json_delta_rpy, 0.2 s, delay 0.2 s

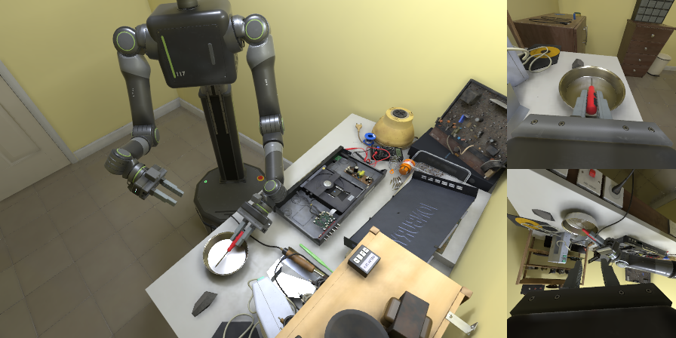R 598 -50 192, 34 79 -51, -94 27 -19, 35. L 680 129 53, 65 -65 -38, -70 -71 0, 16. Camera 1127 253 846, -70 -6 -72, 0 100 -9

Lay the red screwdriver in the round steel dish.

{"right": {"position": {"x": 0.4, "y": -0.2, "z": -0.3}}, "left": {"position": {"x": 0.0, "y": -0.1, "z": 0.0}, "grip": 0.27}}
